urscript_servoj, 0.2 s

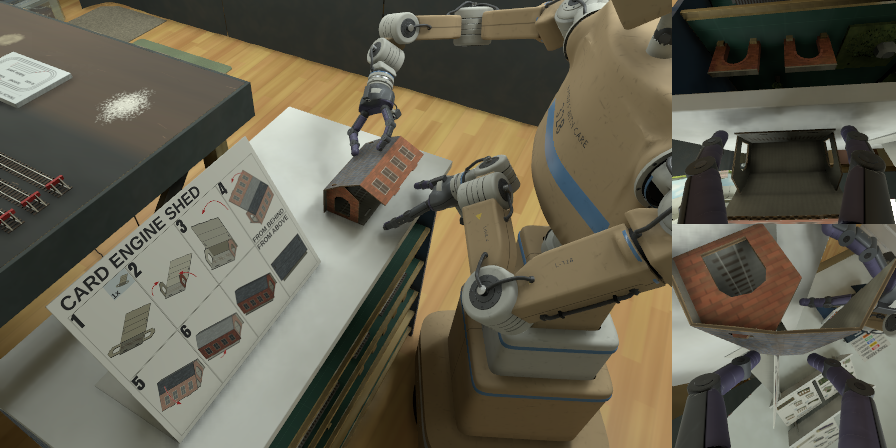R joints 54 49 -48 90 -59 24 -10, 451 -161 117, 14 88 -44, -75 39 54, 54, tips 0 -36 146, 0 35 147. L joints 46 2 -81 108 -34 -84 6, 363 -79 24, 66 -35 -67, 47 88 0, 126, tips 0 75 146, 0 -74 147. Torso joints 465. Base. Camera 460 736 807, 5 -69 -72, -100 -6 0
servoj([0.9403, 0.8534, -0.8329, 1.5646, -1.0321, 0.4265, -0.1701]) # right
rq_move(145) # right
set_thumb([0.000, -0.036, 0.146]) # right
set_index([0.000, 0.035, 0.147]) # right
servoj([0.8037, 0.0351, -1.4111, 1.8770, -0.5957, -1.4701, 0.1024]) # left
rq_move(0) # left
set_thumb([0.000, 0.075, 0.146]) # left
set_index([0.000, -0.074, 0.147]) # left
set_torso([0.465])
set_base([0.000, 0.000, 0.0000])

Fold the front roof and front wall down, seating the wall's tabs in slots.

servoj([0.9279, 0.8522, -0.8409, 1.5688, -1.0193, 0.4182, -0.1954]) # right
rq_move(144) # right
set_index([0.000, 0.036, 0.147]) # right
servoj([0.8015, 0.0227, -1.4143, 1.8665, -0.5889, -1.4872, 0.1085]) # left
set_thumb([0.000, 0.075, 0.145]) # left
set_base([0.000, 0.000, -0.0002])
